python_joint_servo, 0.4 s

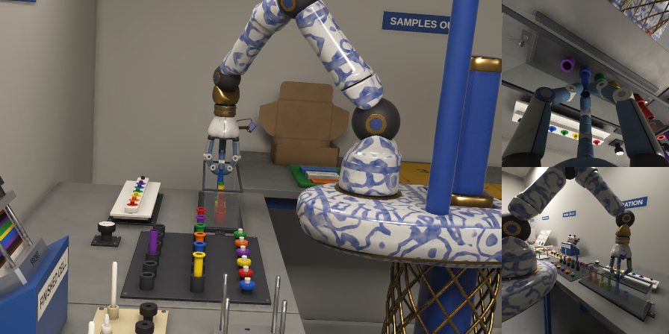R joints 13 33 -30 110 23 44 -146, 406 -260 106, -1 0 -100, 0 100 0, 11, tips 0 -13 145, 11 6 146, -13 7 146. Torso joints 568. Base. Camera 450 1570 512, -7 -98 -21, -100 5 7
arm.servo_j([0.222, 0.569, -0.529, 1.921, 0.400, 0.764, -2.554])
arm.gripper.move(0.011)
arm.move_thumb(0.000, -0.013, 0.145)
arm.move_index(0.011, 0.006, 0.146)
arm.move_middle(-0.013, 0.007, 0.146)
torso.move(0.568)
base.move(0.000, 0.000, 0.000)

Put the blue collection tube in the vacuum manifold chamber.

arm.servo_j([0.250, 0.607, -0.497, 1.934, 0.426, 0.712, -2.577])
arm.gripper.move(0.000)
arm.move_thumb(0.000, -0.005, 0.142)
arm.move_index(0.002, 0.000, 0.141)
arm.move_middle(-0.004, 0.002, 0.141)
